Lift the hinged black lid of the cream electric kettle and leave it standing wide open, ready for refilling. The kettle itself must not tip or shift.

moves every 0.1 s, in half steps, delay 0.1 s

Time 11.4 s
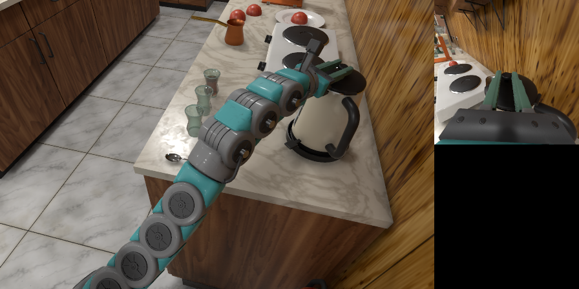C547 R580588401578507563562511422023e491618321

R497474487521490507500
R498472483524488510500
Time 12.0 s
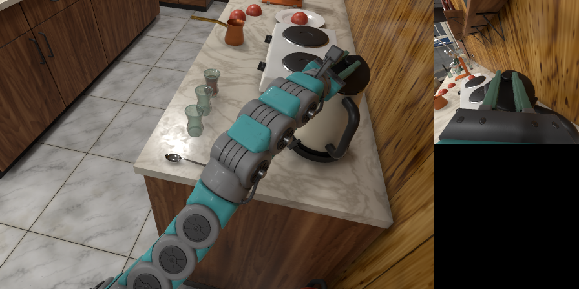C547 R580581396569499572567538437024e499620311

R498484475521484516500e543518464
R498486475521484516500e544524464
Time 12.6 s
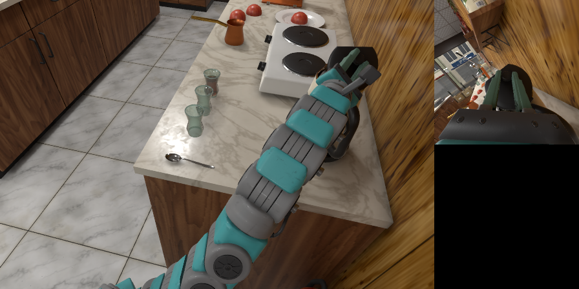C547 R580576387555490583568563462024e513628299

R496498476516484510500
R497500481514486510500
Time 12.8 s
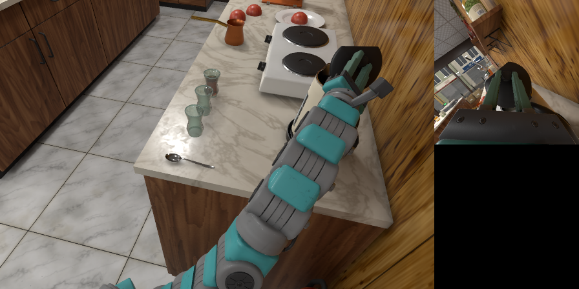C547 R580576384550487585567568471024e517632296

R495500486511488507500
R496500491507492504500
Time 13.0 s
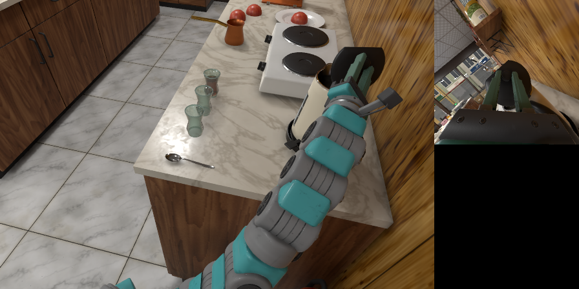C547 R580576382547484587566572478024e520634294

hold
hold
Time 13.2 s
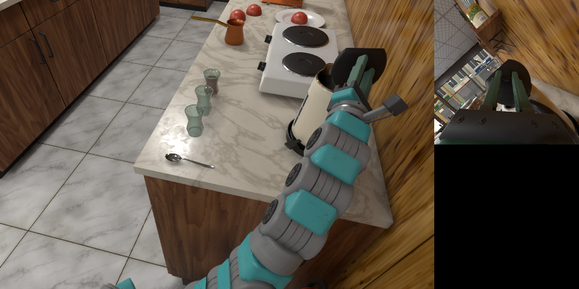C547 R580576381545482588566573482024e521636293

R495500503
hold
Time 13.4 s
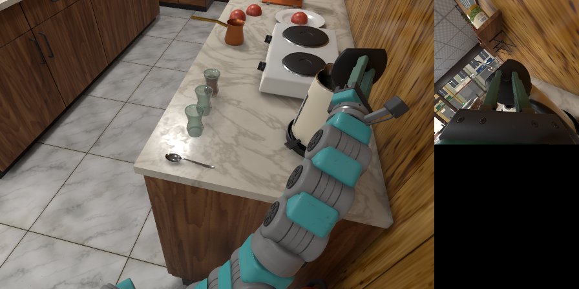C547 R580576381545482588566573482024e521636293

R498498501500500500500
hold
hold
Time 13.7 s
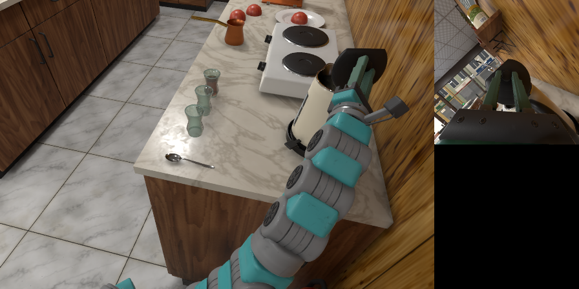C547 R580576381545482588566573482024e521636293

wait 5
R498498499500500500517
hold
hold
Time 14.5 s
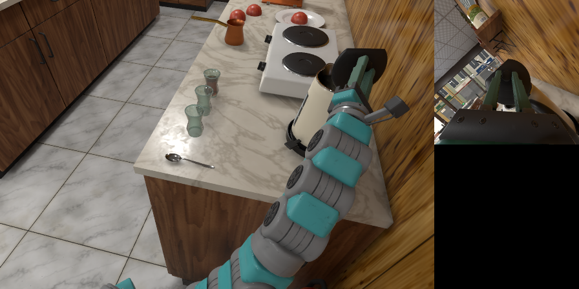C547 R580576381545482588566573482025e521636293

hold
R495498503
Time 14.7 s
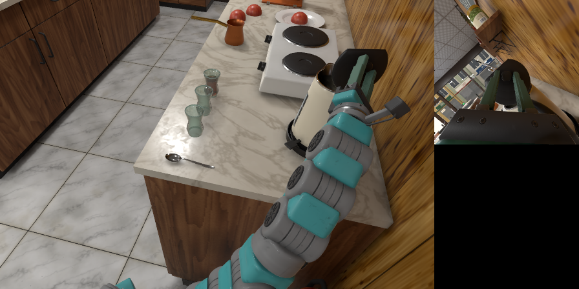C547 R581576381545482588565573482039e521635293

hold
R496498501500500500540
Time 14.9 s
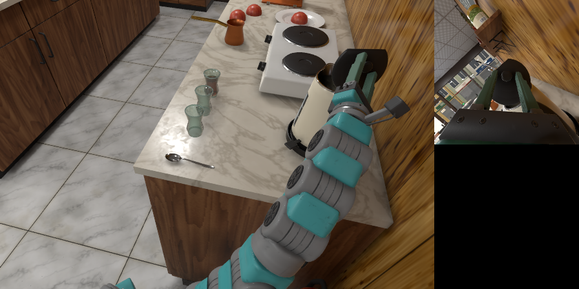C547 R580576381545482588565573482041e521635293

R491500494498498499500
R484504481496496499500
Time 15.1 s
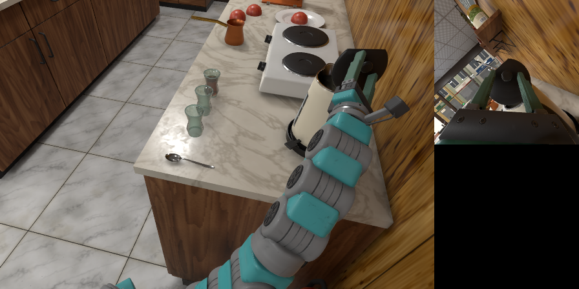C547 R580576380544482588566573482058e521636292

R478506465496496499500
R474508450496494501500
